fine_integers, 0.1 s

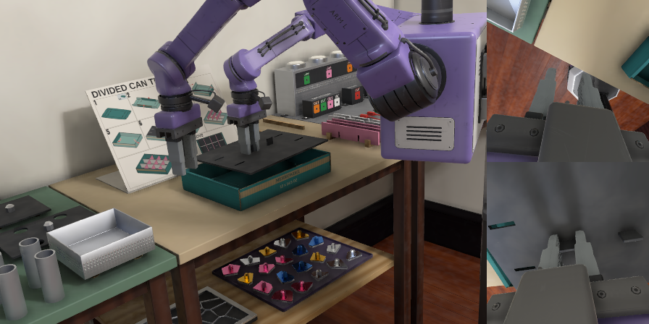R 513 -21 896, 0 0 -100, -32 -95 1, 21. L 500 305 963, 0 0 -100, -7 -100 0, 32. Base. Camera -130 1225 1335, 45 -84 -32, -89 -44 -9
51268,-2086,89634,30941,-5141,-29,2143,49963,30454,96292,31378,-1081,2,3182,0,0,0

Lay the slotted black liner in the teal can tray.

51954,107,89535,30796,-5982,29,1988,49939,30402,96327,31375,-1082,-4,3183,-3,0,3
